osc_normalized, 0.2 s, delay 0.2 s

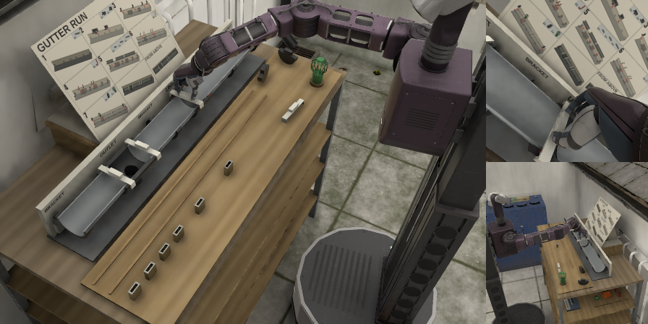R 674 -27 124, 0 0 -100, 98 -21 0, 21, tips 13 16 105, 13 63 105, 6 37 53, -8 34 48, -18 34 43. Base. Camera 203 1005 1116, 18 -63 -75, -96 -29 2

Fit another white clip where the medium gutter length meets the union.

[-0.003, -0.002, -0.067, 0.000, 0.000, 0.000, 0.85, 0.000, 0.000, 0.000, 0.000, 0.000, 0.000, 0.000, 0.000, 0.000, 0.000, 0.000, 0.000, 0.000, 0.000, 0.000, 0.000, 0.000, 0.000]
